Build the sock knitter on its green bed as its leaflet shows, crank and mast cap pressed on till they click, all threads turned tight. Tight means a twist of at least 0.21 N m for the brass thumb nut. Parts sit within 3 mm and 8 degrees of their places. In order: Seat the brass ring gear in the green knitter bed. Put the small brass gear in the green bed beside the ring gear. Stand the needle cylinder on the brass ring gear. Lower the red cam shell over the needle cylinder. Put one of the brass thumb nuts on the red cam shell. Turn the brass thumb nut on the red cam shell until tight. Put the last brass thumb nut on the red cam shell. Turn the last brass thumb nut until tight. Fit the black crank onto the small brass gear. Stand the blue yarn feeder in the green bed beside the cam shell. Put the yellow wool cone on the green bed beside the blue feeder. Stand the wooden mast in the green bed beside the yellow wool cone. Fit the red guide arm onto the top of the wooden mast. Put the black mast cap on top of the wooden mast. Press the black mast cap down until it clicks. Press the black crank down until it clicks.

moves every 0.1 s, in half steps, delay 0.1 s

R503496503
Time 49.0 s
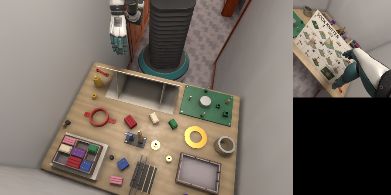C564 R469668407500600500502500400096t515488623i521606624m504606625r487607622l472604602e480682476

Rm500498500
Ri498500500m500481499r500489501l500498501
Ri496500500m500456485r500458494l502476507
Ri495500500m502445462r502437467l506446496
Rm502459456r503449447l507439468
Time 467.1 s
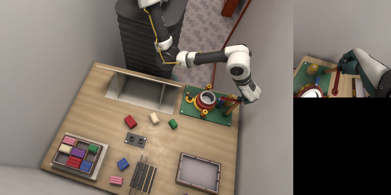C564 R605681336501600499585499447000t516562615i524551622m504532612r490543555l478542550e523668386

R499502504t500491505i499501500m499513509r500501499
R499492504t502504498i498492497m497506507r500500501l500499502
R499482502t504514489i496486493m497500502r500499502
R499472502i496486494l501499502
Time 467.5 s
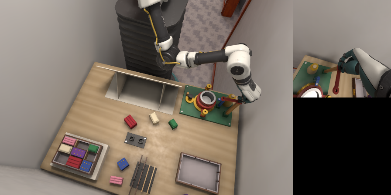C564 R605680336500600500585500447000t515563616i524553623m506536615r490544554l478543548e523668386

R499464502t504513491i496489495m498497498r500500501
R496458511t502508494i497491497m500499500r500500501l501499501
R492454525t499493503i497498500m501508504r500499504
R484454541t498471509i500508502m502522507r500498507l501497505
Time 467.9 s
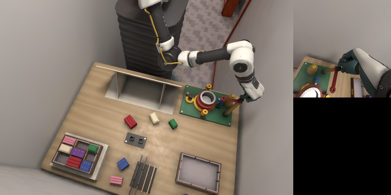C564 R605674336500600500585500447000t517565614i524551622m505537617r490543556l478542551e525666384

R478462554t499457510i501523503m502537508r500498508l501498508
R476472557t499465511i501512503m501526509
R480480552t498456511i501523504m501534509r500499503
R486486535t498456508i501523502m500531505r500500502
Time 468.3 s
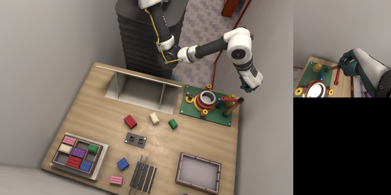C564 R601667346501600500585500447000t517554616i525559624m505552619r490541564l479539558e526668388

R494492517t499478501i499516500m500518501r500500501l500500501
Rm500509500
hold
hold
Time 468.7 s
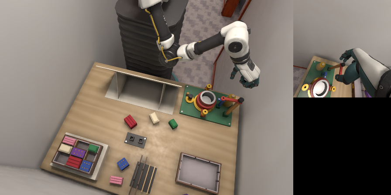C564 R599666350500600500585500447055t515512624i524582626m506582625r490540566l479539560e526670391

hold
R503500491t501505500i500495500m500495500
R507504479t501511500i500489500m500489500
R508506469t500504500i500496500m500495500
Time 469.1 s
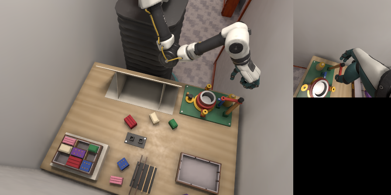C564 R600666348500600500585500447047t515516624i524577626m506578625r490540566l479539560e526669389

R509506467t500510499i499496499m500496499r500500499l500500499
R511506466t500503500i500494500m500495500r500499500l501500500
R511506468t500510500i500487500m500488500l501500500
R510506470t500509500i500488500m500489500r500500501
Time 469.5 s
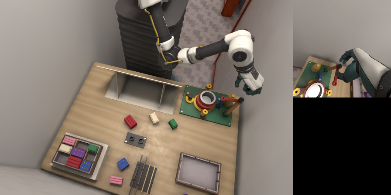C564 R602668341500600500585500447034t515522624i524571626m506572625r490540566l479539559e525667385

R508506469t500504500i500493500m500495500
R506512475t500503500i500494500m500495500
R504518482t500503500i500494500m500495500
R503522492t500504500i500494500
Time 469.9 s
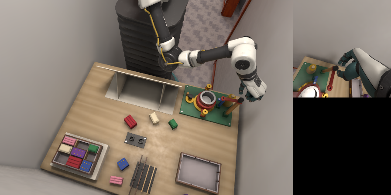C564 R604671335500600500585500447017t515529624i524560626m506563625r490540566l479539560e525665382

R500522500t500504500i500493500m500495500
Rt500505500i500494500m500495500
R499502504t500505500i500495499m500495500
Rt500505500m500495500
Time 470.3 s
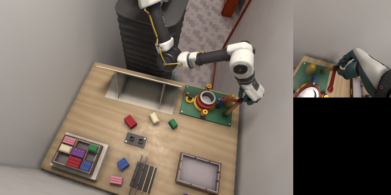C564 R604675334500600500585500447005t515534624i524553626m506556625r490540566l479539560e524666382

Rt500505500m500495500
Rt500505500
Rt500505500
R499498504t500509497i499496499m500496498r500500499l500500499
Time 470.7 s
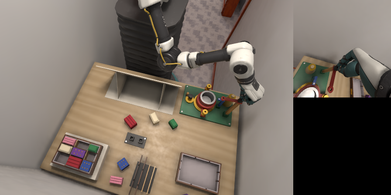C564 R604675334500600500585500447000t515540625i524551625m506551625r490540566l479539560e524666382

R499504502t502522490i497489496m499489494r500500497l500500498
R501510503t503526487i496486494m499487492l500500497
R501512503t502516493i497491496m500492496r500500497l501500497
R501510503t501505498i497497498m501498499r500500497
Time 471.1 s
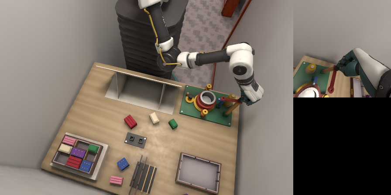C564 R604677334500600500585500447000t516547622i526548625m505546623r490540564l479539557e524666383

R499510504t500497501i497500500m501502501r500500497l501500498
R497516503t500504498i497495498m500499499r500500497l500500498
R497520503t502519491i496486494m499491494r500501498
R499526502t504531481i494479489m498484489r500501498l500501498
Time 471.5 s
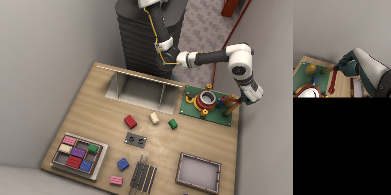C564 R604677334501600500585499447000t516547622i525552626m506548624r491540560l479539554e523666383

R499528502t504529482i493479490m498484490r500501498
R499532502t502524486i493482492m497487492
Rt502518490i495485493m499489494r499501499l500501499
Rt501513494i496488495m499492496
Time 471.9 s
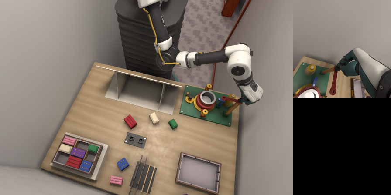C564 R605678334502600499585498447000t516550621i525551626m506547623r491541558l479540553e523667383

Rt501508497i496491496m500495497r499501500l500500501
Rt501508497r500500501
Rt501509497m501496498
Rt501509496i495489495m499495497r500500501
